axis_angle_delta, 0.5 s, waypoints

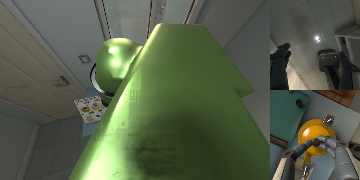R 57 -528 163, -17 -19 -97, -75 66 0, 13, tips 0 -14 144, 12 15 145, -12 16 146. L 624 266 207, 10 -2 -99, -18 -98 0, 126, tips 0 75 145, 12 -74 147, -12 -74 147. Base. Head -85 57. Camera 39 -70 1030, 5 -55 -83, -100 -9 0

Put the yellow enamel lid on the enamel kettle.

right position: 0.1 0.3 -0.4; rotation: 0.96 -0.27 0.11 1.2; gripper: 0.0; thumb: 0.0 0.8 -0.3; index: 0.0 -0.6 -0.2; middle: 0.0 -0.7 -0.2
base: 0.0 0.0 0.0
